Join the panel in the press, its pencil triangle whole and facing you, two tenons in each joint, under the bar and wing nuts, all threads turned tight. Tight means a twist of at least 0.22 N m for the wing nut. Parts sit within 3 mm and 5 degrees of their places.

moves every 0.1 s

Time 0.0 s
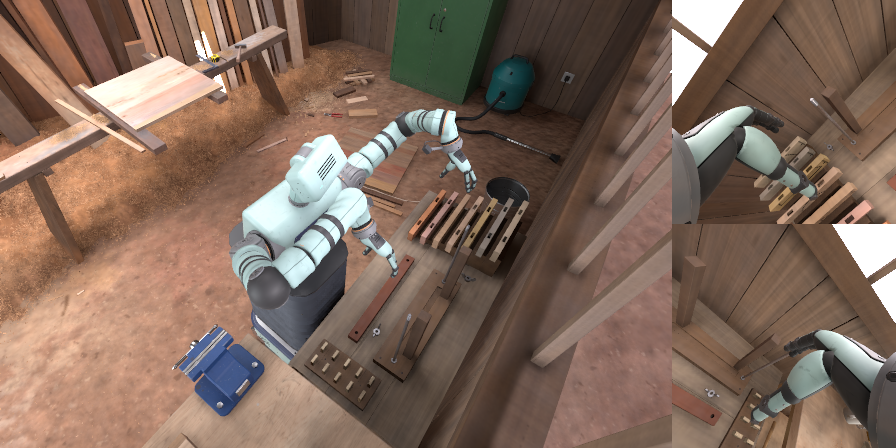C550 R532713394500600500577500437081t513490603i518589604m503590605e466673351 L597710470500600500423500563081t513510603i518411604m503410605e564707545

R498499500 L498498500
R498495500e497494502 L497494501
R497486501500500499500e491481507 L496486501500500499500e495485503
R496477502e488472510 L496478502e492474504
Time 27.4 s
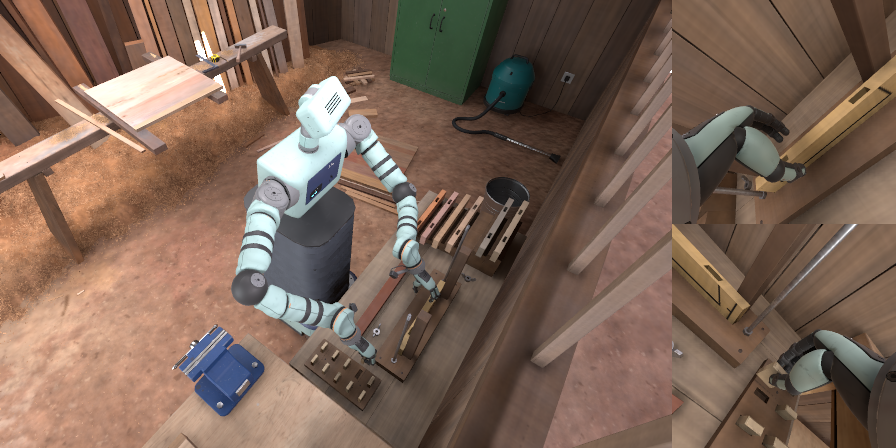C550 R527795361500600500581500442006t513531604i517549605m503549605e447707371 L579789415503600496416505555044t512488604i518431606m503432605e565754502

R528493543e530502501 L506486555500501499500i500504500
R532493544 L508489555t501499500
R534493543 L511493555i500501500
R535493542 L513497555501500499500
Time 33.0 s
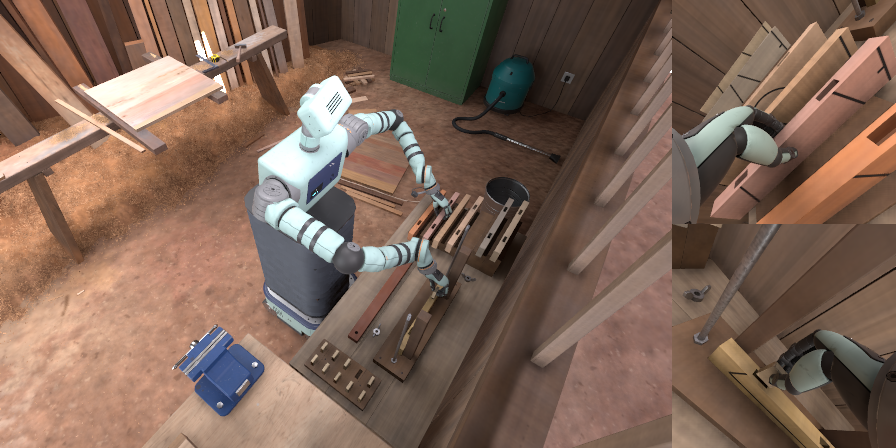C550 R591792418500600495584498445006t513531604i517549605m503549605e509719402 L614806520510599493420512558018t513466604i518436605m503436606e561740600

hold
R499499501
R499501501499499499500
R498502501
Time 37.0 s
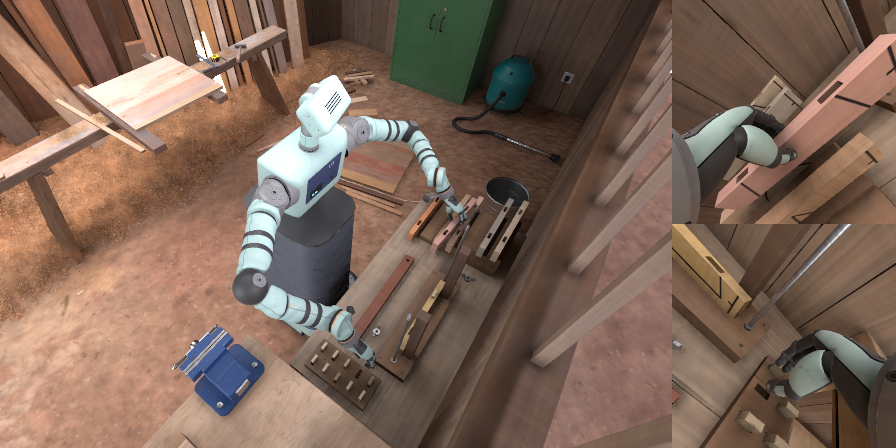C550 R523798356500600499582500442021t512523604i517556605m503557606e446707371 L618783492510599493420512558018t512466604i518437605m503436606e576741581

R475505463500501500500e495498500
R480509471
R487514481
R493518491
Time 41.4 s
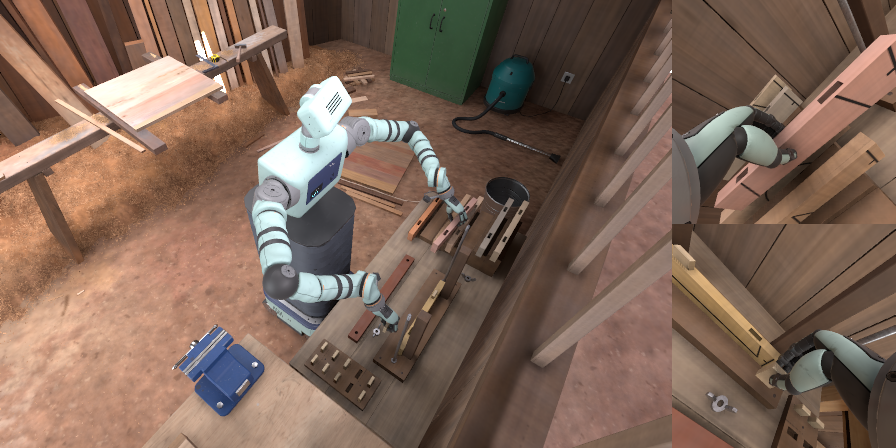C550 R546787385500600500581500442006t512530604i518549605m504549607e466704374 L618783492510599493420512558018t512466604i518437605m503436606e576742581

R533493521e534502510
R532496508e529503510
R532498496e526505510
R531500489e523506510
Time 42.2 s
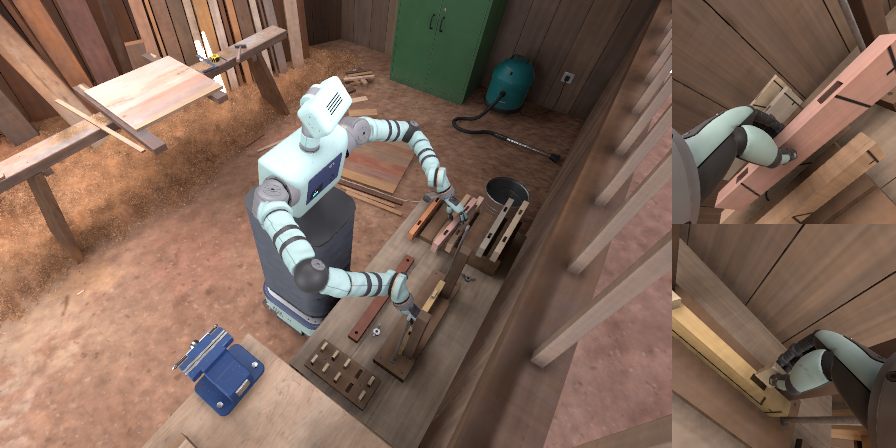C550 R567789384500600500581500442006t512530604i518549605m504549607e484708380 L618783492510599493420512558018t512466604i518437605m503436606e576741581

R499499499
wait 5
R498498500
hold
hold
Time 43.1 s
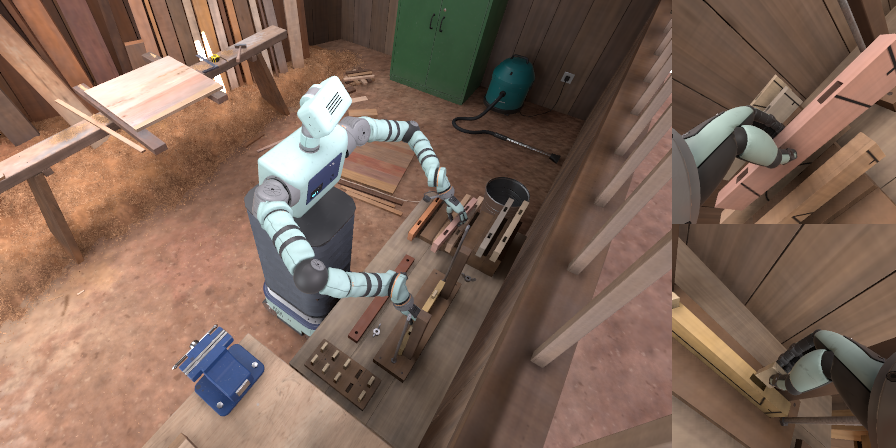C550 R567789384500600500581500442006t512530604i518549605m504549607e484708380 L618783492510599493420512558018t512466604i518437605m503436606e576741581

R498503500498501499500
R497506500496501498500
R497506500495500498500
R498504500496500498500
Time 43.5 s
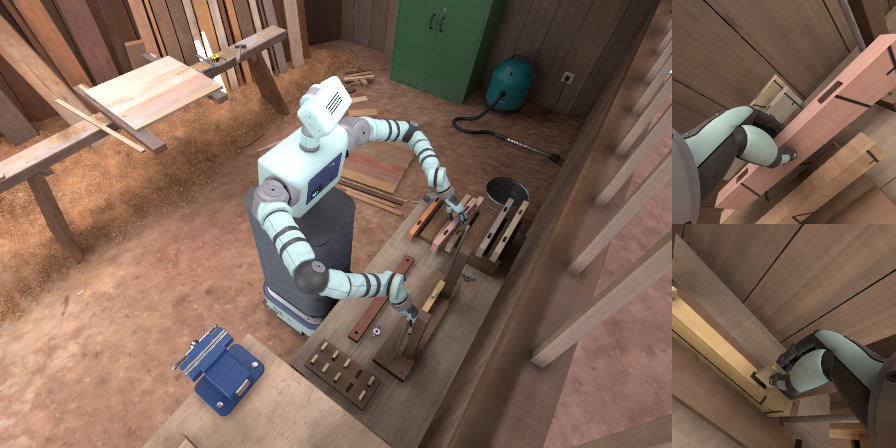C550 R566791384502600495581496441006t512530604i518549605m504549607e484710380 L618783492510599493420512558018t512466604i518437605m503436606e576742581

R498502501
hold
hold
R499499500
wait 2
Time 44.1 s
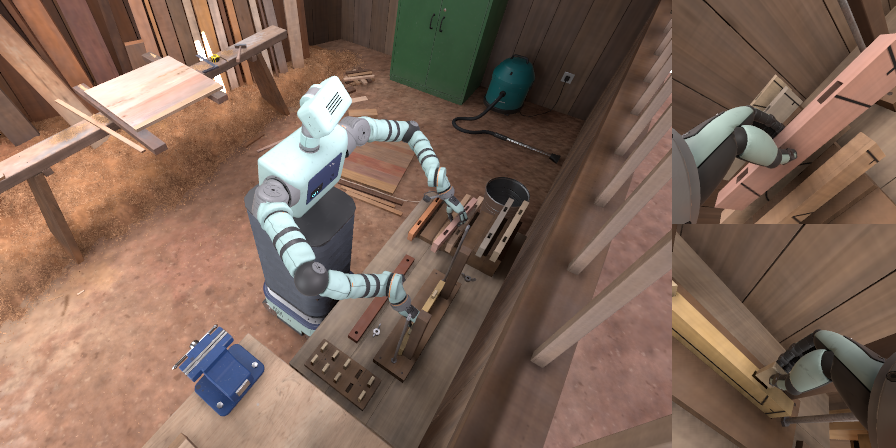C550 R566792384503600494581494441006t512530604i518549605m504549607e485711380 L618783492510599493420512558018t512466604i518437605m503436606e576741581

hold
R499499500499501499500
R499501501
R499502501
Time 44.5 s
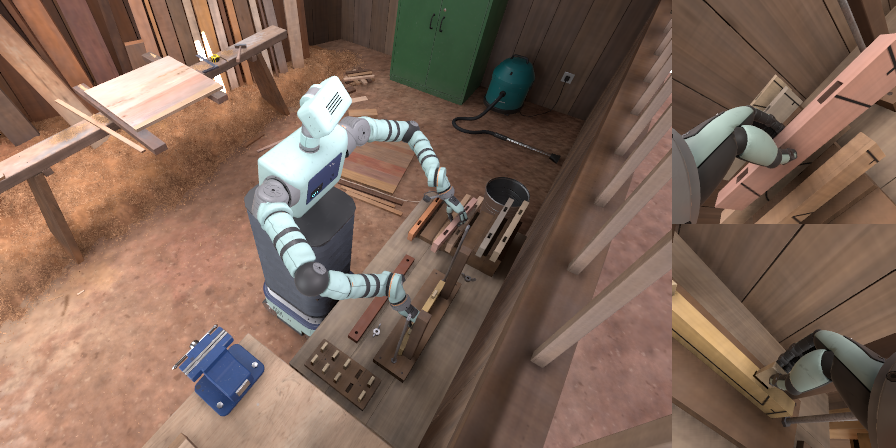C550 R566793384504600493580493441006t512530604i518549605m504549607e485712380 L618783492510599493420512558018t512466604i518437605m503436606e576741581

R499502500
R499502500
R499504500
R499506500
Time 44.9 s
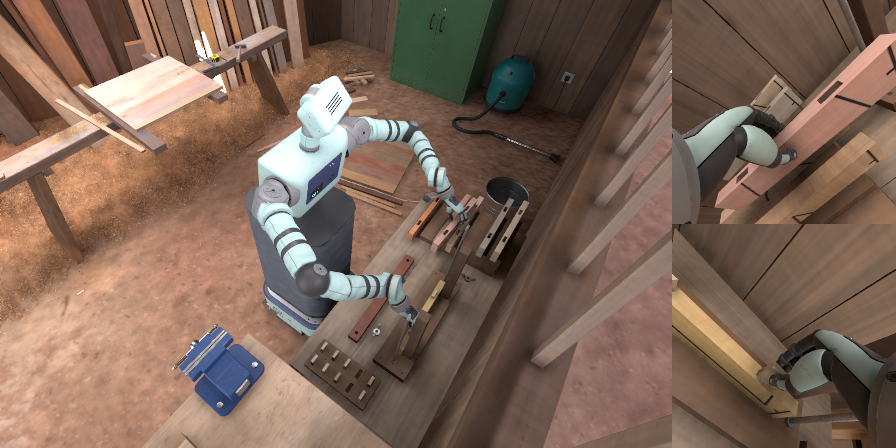C550 R567795384504600493580493440006t512530604i518549605m504549607e485713381 L618783492510599493420512558018t512466604i518437605m503436606e576741581

R498508500
R498508500
R499507500
hold
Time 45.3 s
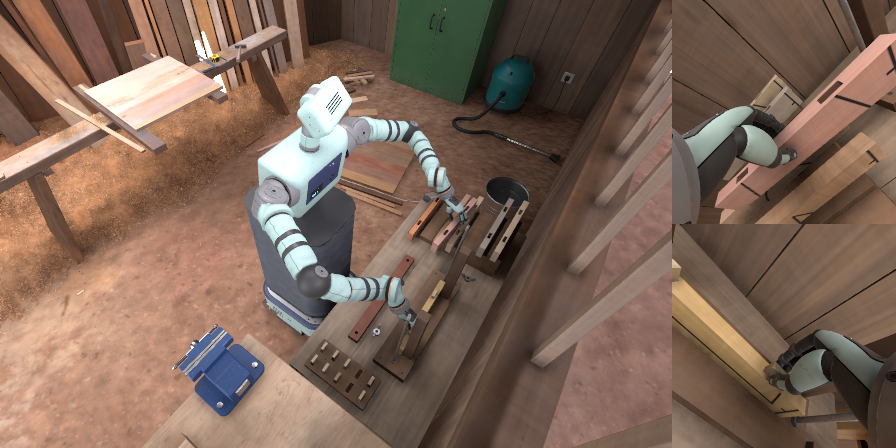C550 R567799384504600493580493441006t512530604i518549605m504549607e486716381 L618783492510599493420512558018t512466604i518437605m503436606e576741581

R498500500
hold
hold
Rt499501500i500501500m500500499
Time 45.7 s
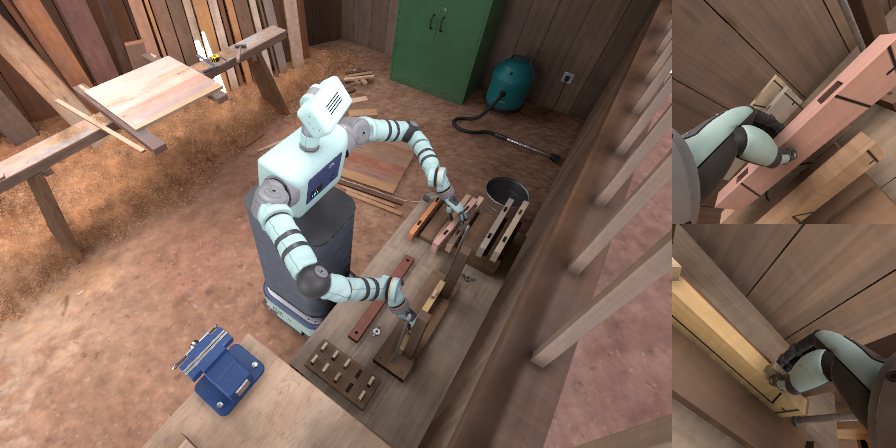C550 R566799384504600493580493441006t512530604i518549605m504549607e486716381 L618783492510599493420512558018t512466604i518437605m503436606e576742581

R499499500t499500500i499500500 L498498498
Rt500499500i500501500m500501500 L491498489
Rt500499500 L483497478
Rt501498500i500502500m500502501 L477497467500499499500
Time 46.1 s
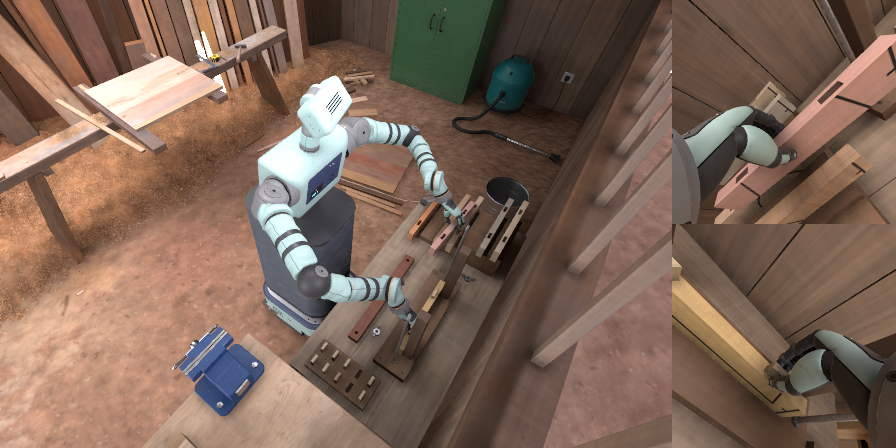C550 R567799384504600493580493440009t512529605i518550605m504551606e486716381 L613783485510599493419512558018t511466604i518437605m503436606e577744577

R498497500t500498500i500503500m500503500 L473497461
R497487500t500495500i500506500m500507500 L470497458500499499500
R494477502t500494500m500506499e496482497 L469497457
R486478506501499501500m500504499 L469497457500499500500
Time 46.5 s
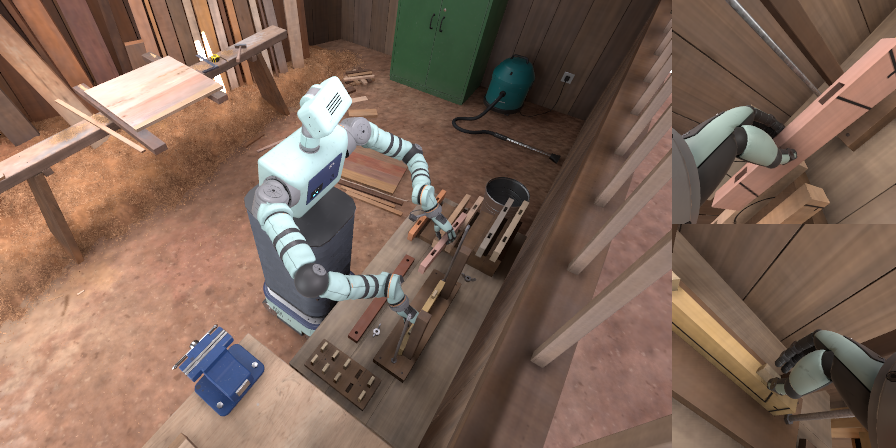C550 R565793385504600493580493441020t512524605i518556605m504557606e484712380 L601783466511599493419513557018t511466604i518437605m503436606e579754559

R478485509t501497500 L469498457500498500500
R469494509501500501500 L469497457e494512450
R462500507 L470497457499499499500e492508451
R460503496502500501500 L471497456e489506450
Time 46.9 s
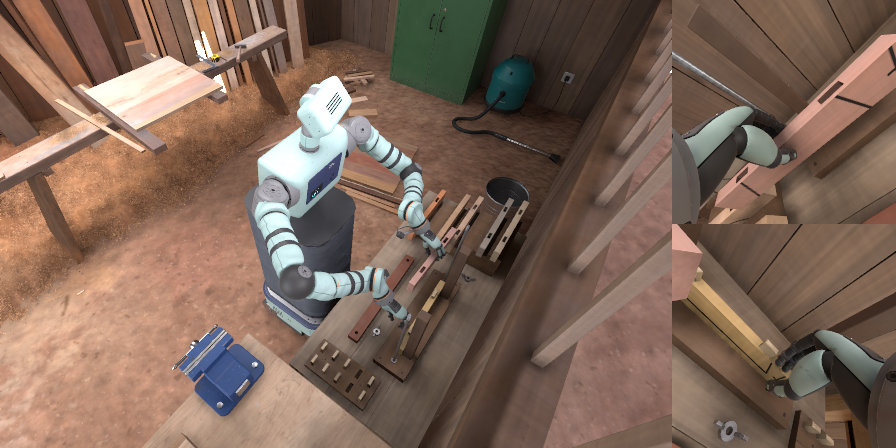C550 R551792388503600494580494441022t513522605i518556605m504557606e476708376 L588783447512599494417513555018t511466604i518437605m503436606e576760537

R460505484 L472498456500499499500e487504450
R461506475502500501500 L473497456e485500451
R461507471 L474497455499499499500e483496452
R460506470501500501500 L475496455e482492454
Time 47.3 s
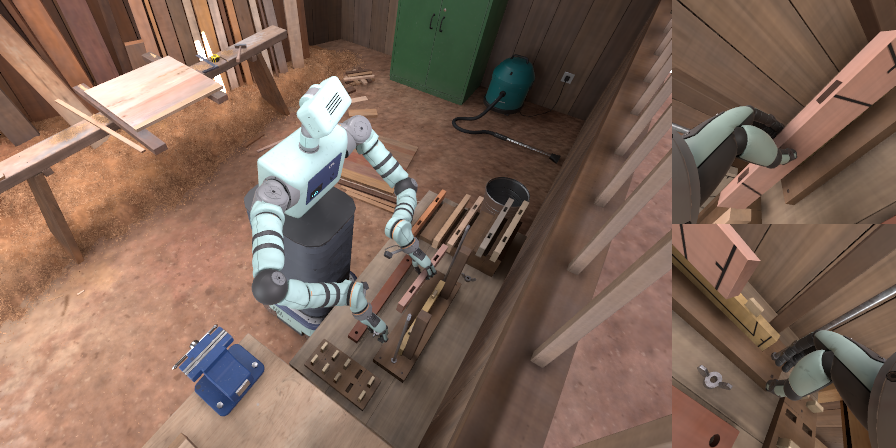C550 R533795376502600497581497441022t513522605i518556605m504557606e459707372 L576783427513599494417514553018t511466604i518437605m503436606e569761516

R461506470501500501500 L476497457499499499500e481489456
R462506471501500501500 L481497461e483486461
R464506472501500501500 L489497465e487483467
R470509477 L503498471499500500500e493480474
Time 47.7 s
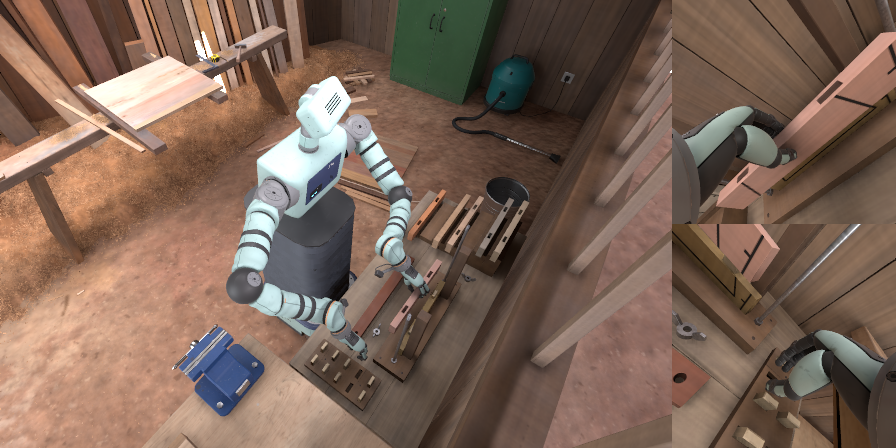C550 R517798363501600499581499441022t513522605i518556605m504557606e444705372 L569783409514599494416515553018t511466604i518437605m503436606e561755498

R478513484501500501500 L516499477e498480481
R486516490 L518501484e500484487
R493518496500500500500 L514504491e500490492
R497518500 L508505497e500496496
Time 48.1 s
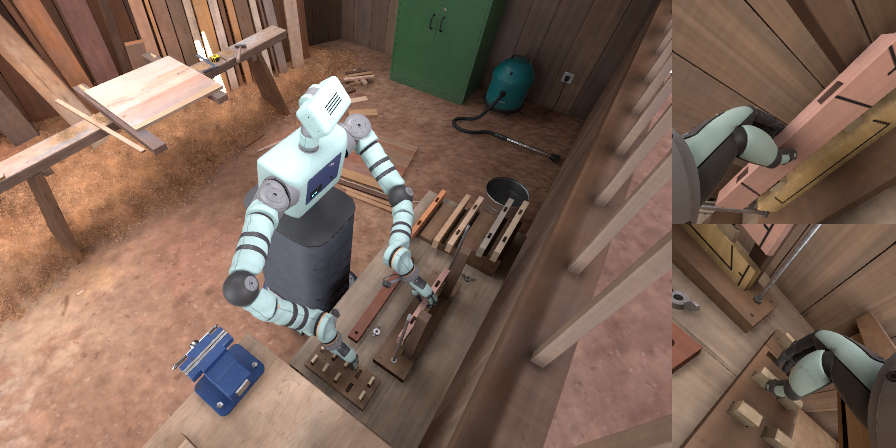C550 R512807359500600500581500441022t513522605i518556605m504557606e441709372 L575785402514599494416515552018t511466604i518437605m503436606e560748492

R499517501 L503505501
R500510501 L500503502
R500502501 L500502502
hold
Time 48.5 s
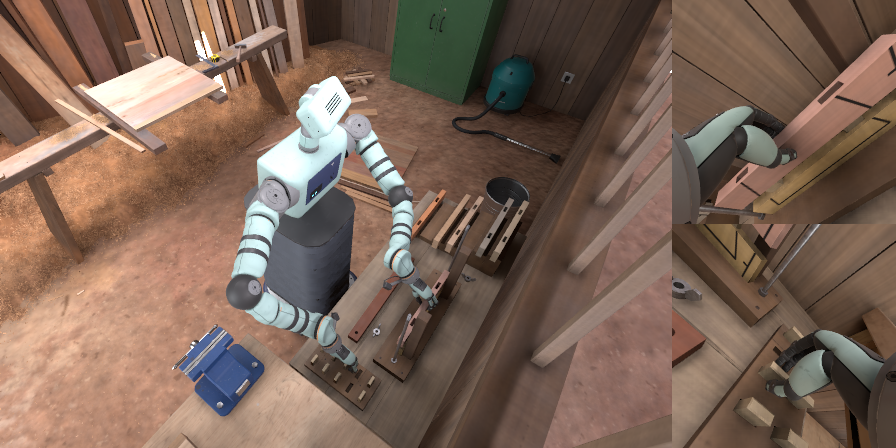C550 R512811359500600500581500441022t513522605i518556605m504557606e442713372 L576787402514599494416515552018t511466604i518437605m503436606e560749492

hold
hold
hold
hold
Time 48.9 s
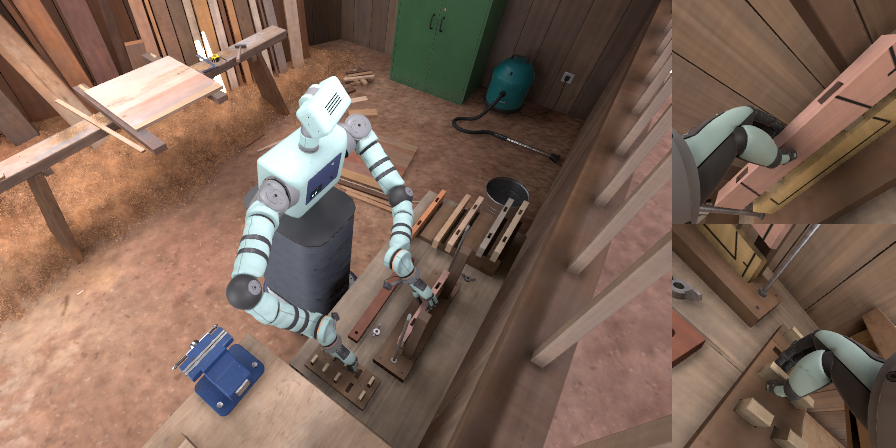C550 R512811359500600500581500441022t513522605i518556605m504557606e442713372 L576787402514599494416515552018t511466604i518437605m503436606e560749492

R501498502 L500497502
hold
hold
hold
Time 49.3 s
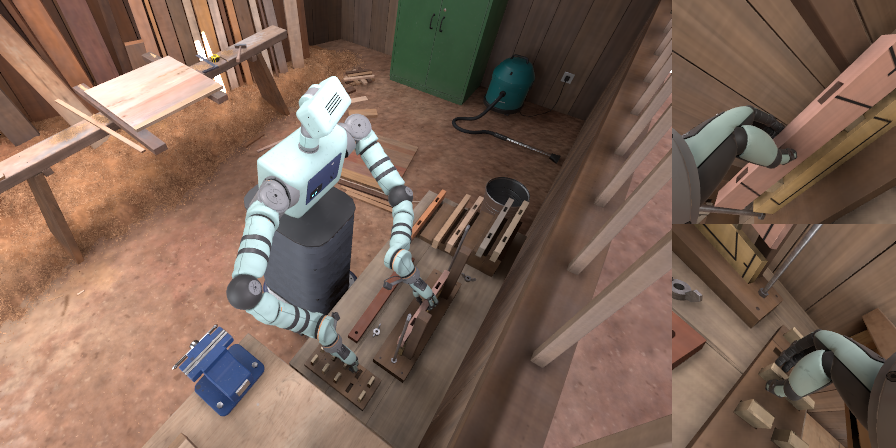C550 R512811359500600500581500441022t513522605i518556605m504557606e442713371 L576787402514599494416515552018t511466604i518437605m503436606e560749492

Rt501509500i500493500m500492500
hold
hold
hold
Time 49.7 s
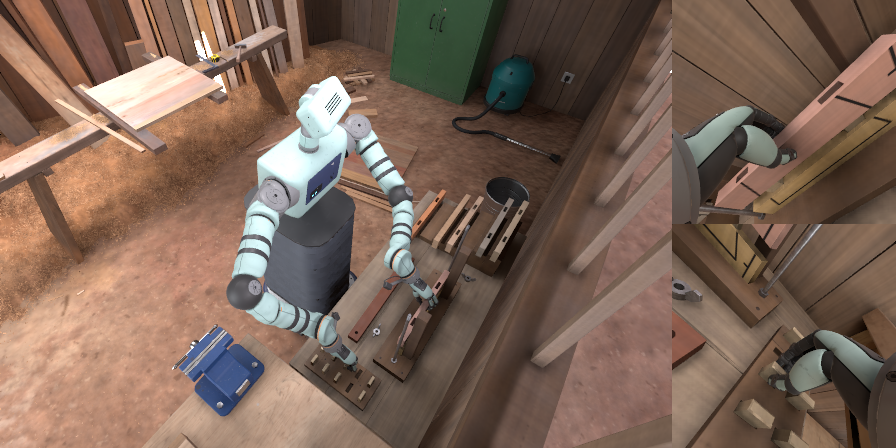C550 R512811359500600500581500441008t514529605i518550606m504550606e442713371 L576787402514599494416515552018t511466604i518437605m503436606e560749492

Ri500498500
Rt499503499i500497499m500498499
Rt499504498i500496499m499497498
Rt499506498m499496498
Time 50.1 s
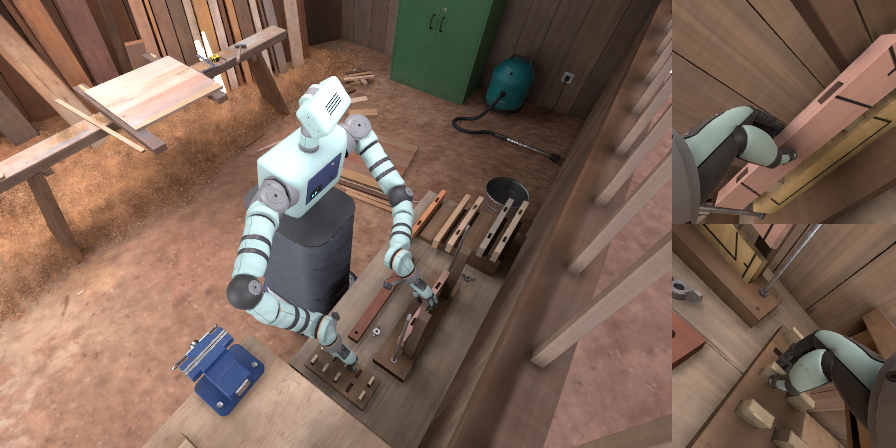C550 R512811359500600500581500441007t513529605i518549605m503549605e442713371 L576787402514599494416515552018t511466604i518437605m503436606e560749492

Ri500496499
Rt499508498
Rm501497499
Rt499510497i499497498m502497499
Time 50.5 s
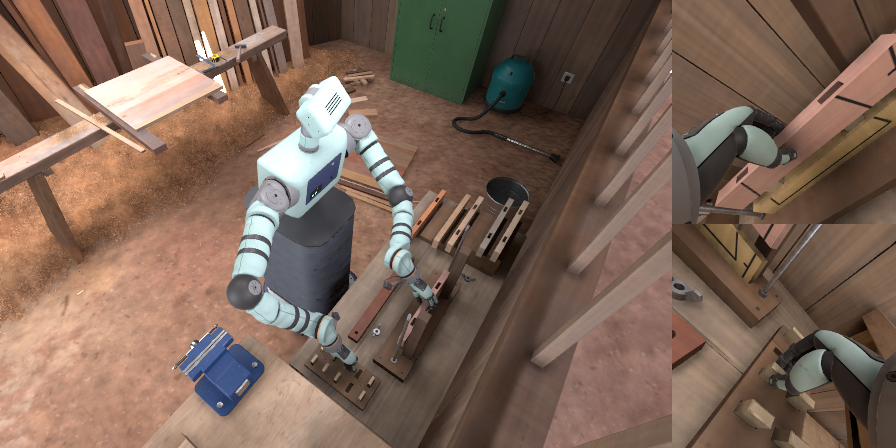C550 R512811359500600500581500441006t513530605i518549606m503549605e442713371 L576787402514599494416515552018t511466604i518437605m503436606e560749492

L500498502500499500500
L501499503
L501499503500498500500
L501499502
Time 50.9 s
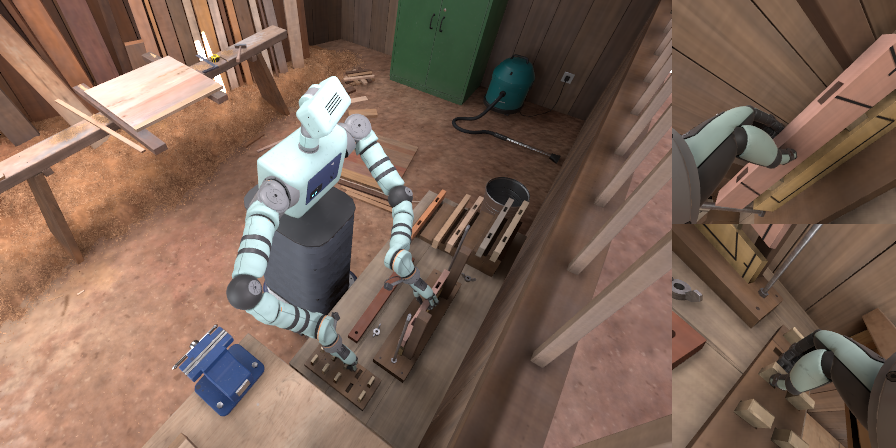C550 R512811359500600500581500441006t512531604i517549605m504549605e442713371 L577788403514599494415515550018t511466604i518437605m503436606e560749492

L500499501
L499499501
L499499502
L500501502
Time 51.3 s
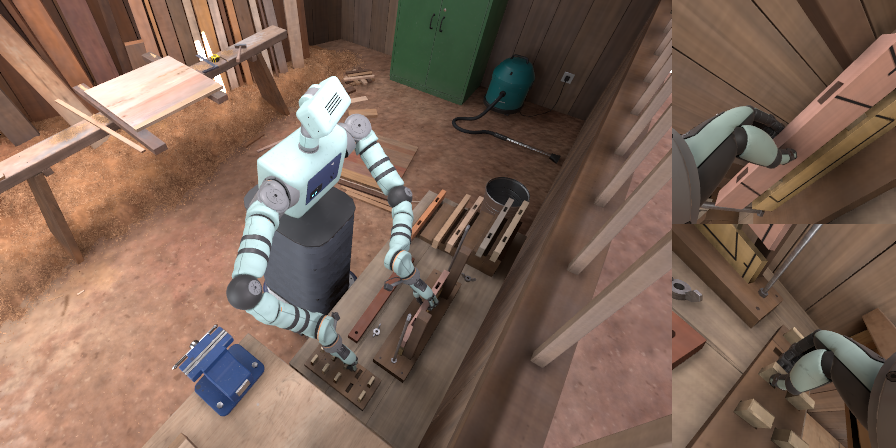C550 R512811359500600500581500441006t512531604i517549605m504549605e442713371 L577789403514599494415515550018t511466604i518437605m503436606e559749492

L500503502
L500505502
L500506502
L500508502
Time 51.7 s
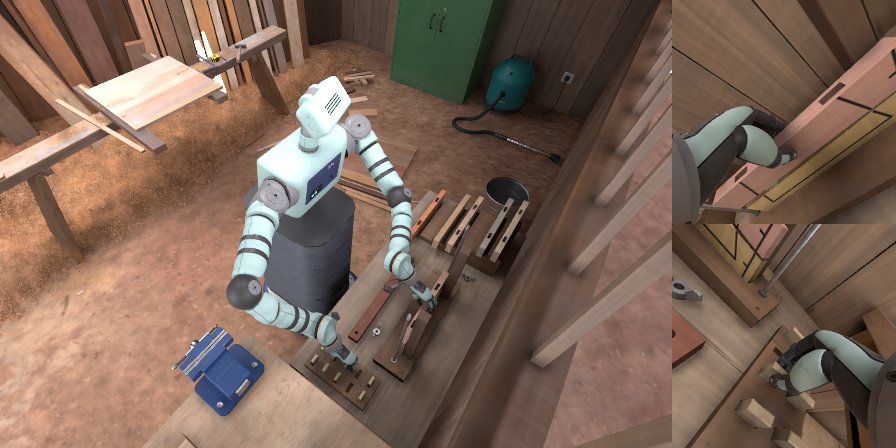C550 R512811359500600500581500441006t512531604i517549605m504549605e442713372 L577792403514599494415515550018t511466604i518437605m503436607e559750492

L500507502
hold
hold
hold
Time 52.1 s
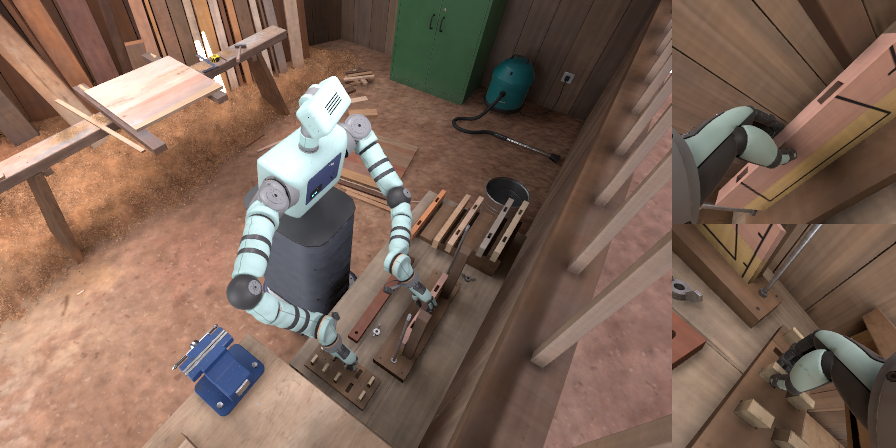C550 R512811359500600500581500441006t512531604i517549605m504549605e442713372 L577794403514599494415515550018t511466604i518437605m503436607e558751492

L500499502t499499500i500505499m500504499
R500497502 Lt500499500i500501500m500501500
R500493502 L500499501t500501500i500499500m500499500
R500487501 L501499500t500500499i500498500m500498500
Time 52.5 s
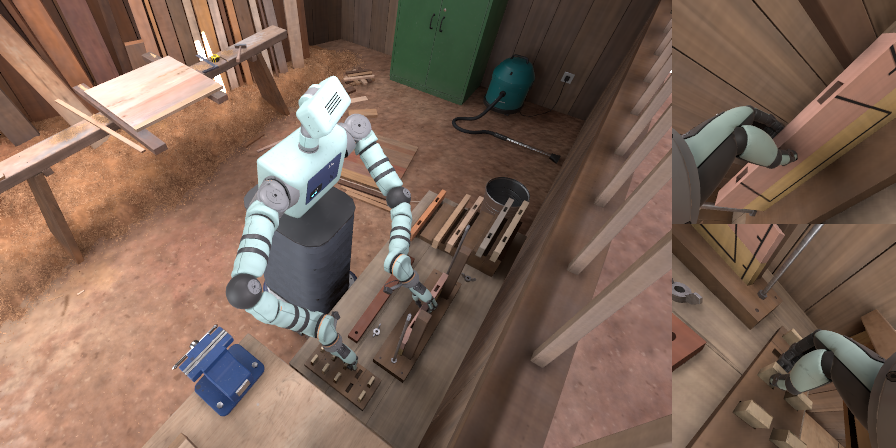C550 R512809359500600500581500441006t512531604i517549605m504549605e442712372 L577794403514599494415515550021t511468605i518436605m503435607e558751492

R499477501 L502498500t500501499i500498500m500497500
R500469502 L502495500t500502500i500497500m500497500
R505468506 L501482501t501511500i500493500m500494499
R512471511 L501470504499501500500t502520499i500492500
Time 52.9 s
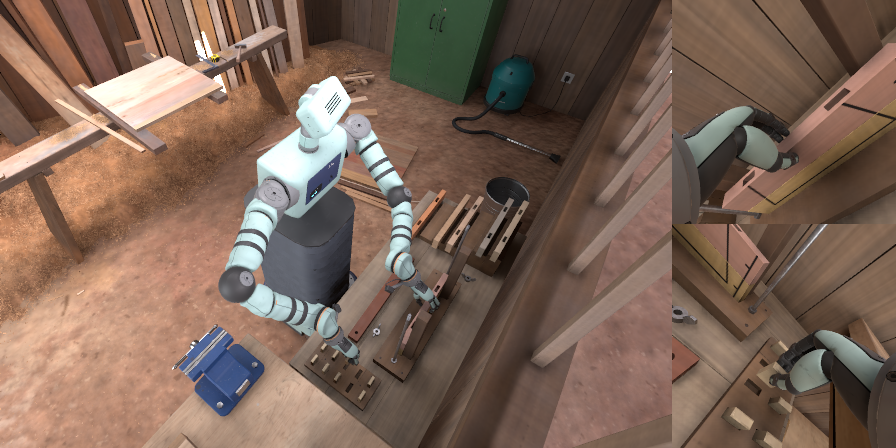C550 R514797361500600500581499441006t512531604i517549605m504549605e439705372 L578789402514599494415515551031t511474604i518431605m503430606e559750492

R522479519e516490500 L501466514t502519499i500495500m500498499e514496509
R530485526e527496499 L502467524500501500500t501511500i500499500m501502499e517501517
R536487530500499500500e532500499 L503472536t500503500i500503500m501504499e518509525
R538487532e535501500 L503478546501501501500t500499501i500504501m500505500
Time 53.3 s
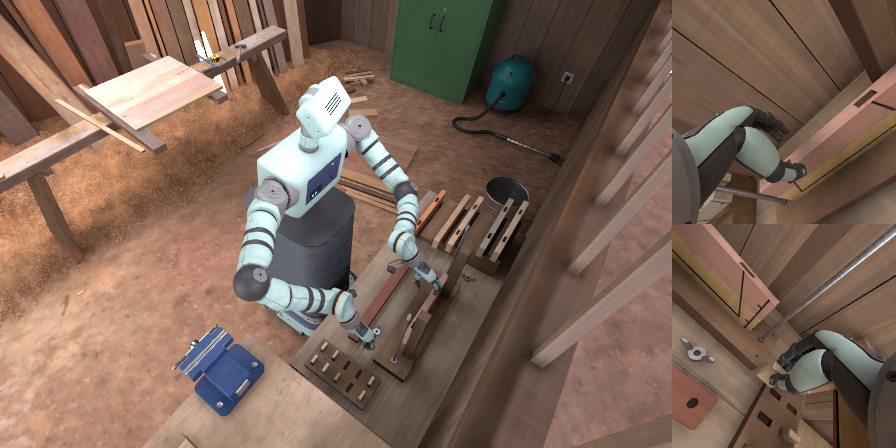C550 R527791371500600500581500442006t512531604i517549605m504549605e448702372 L579776414514599493416515552046t513488604i518429605m504431605e566751500

R539487533e540501503 L505481550i500505500
R539487533e540500505 L507484551i500504500
R538487533e542500508 L512488551500501500500m500501500
R538488533e542500510 L518494550501501501500
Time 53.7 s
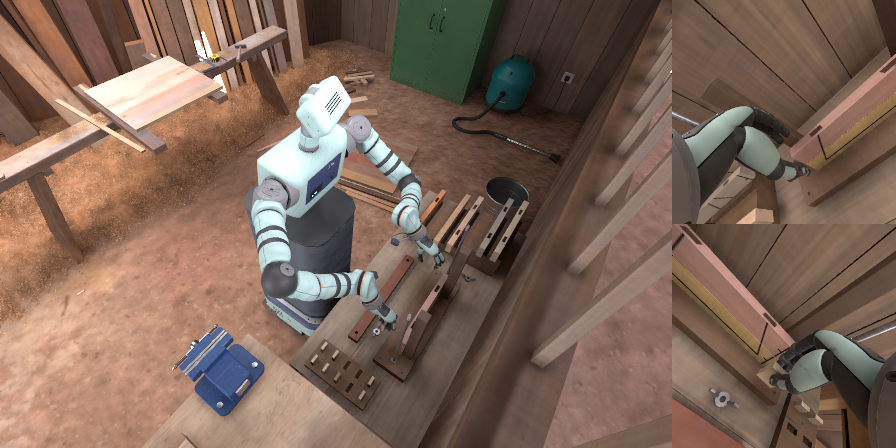C550 R545786385500600500581500441006t512531604i517549605m504549605e466702374 L583770436513599493417515553041t513487605i518434605m503434605e573757517

R538486533e541498513 L523496548501501501500i500501500
R536485534e540497516 L526498546
R535484535 L532498542
R534483536 L537497536501501501500
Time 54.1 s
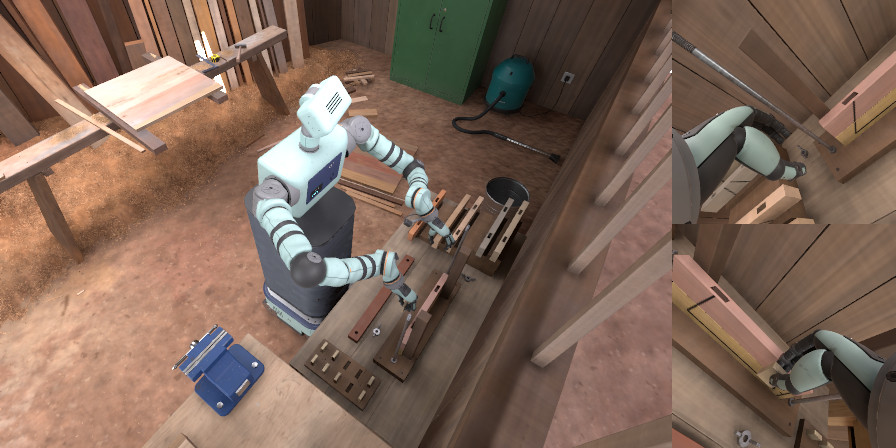C550 R561780400500600500581500441006t512531604i517549605m504549605e483700380 L597770454512599493417514554041t513487605i518434605m503434605e578757538

R533483536 L543495527
R534484534 L547494520
R537486531e535499528 L549494517500501500500
R538489526e532500529 L549494516
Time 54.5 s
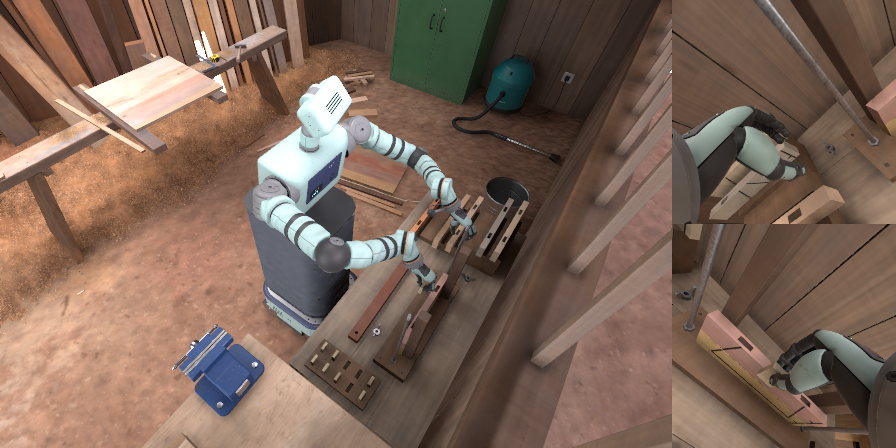C550 R578774415500600500581500441006t512531604i517549605m504549605e498699391 L618768463511599493418513556041t513487605i518434605m503434605e582751549

R536494518500499499500 L548493516500501500500
R532499510 L548493516
R523503505 L547493516500501500500
R513506501 L547493516
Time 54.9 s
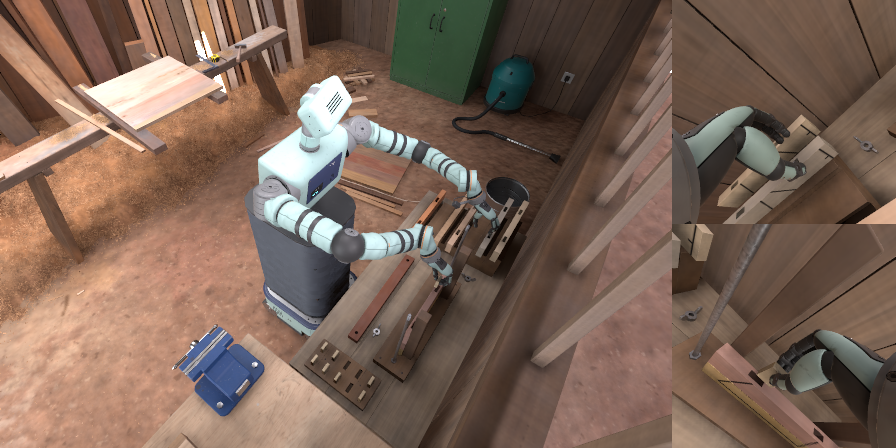C550 R591775419500600500582500442006t512531604i517549605m504549605e508702401 L640766470509599493419512557041t513487605i518434605m503434605e585744552

R504504499 L548493516
R500500499 L546494515500501499500
L543495515
R499499500 L539498515500501500500
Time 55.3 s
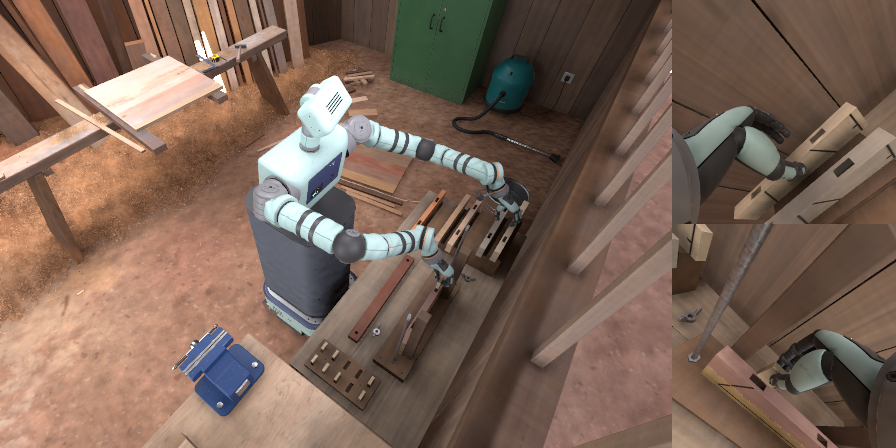C550 R592776419500600500582500442006t512531604i517549605m504549605e509704402 L661764478509599493420512558041t513487605i518434605m503434605e588738548

L531504514
L522509513
L514512511
L509512510
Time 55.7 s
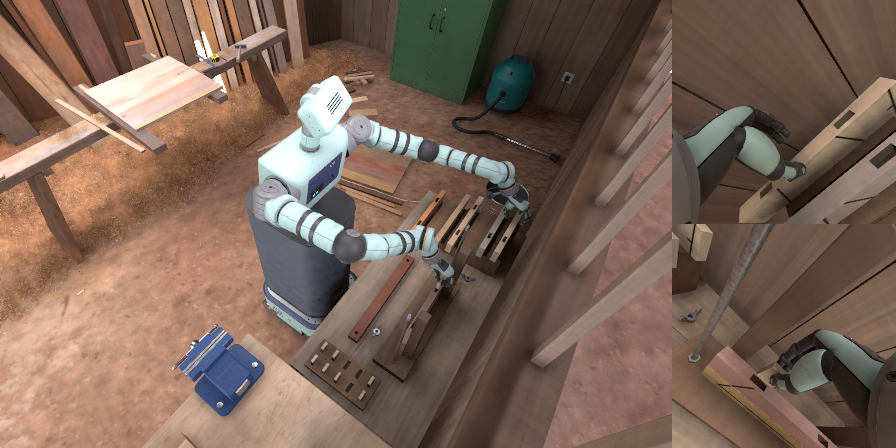C550 R592776419500600500582499442006t512531604i517549605m504549605e509704402 L671769483509599493420511559041t513487605i518434605m503434605e589736543

L504507506
L501502502
hold
hold
hold
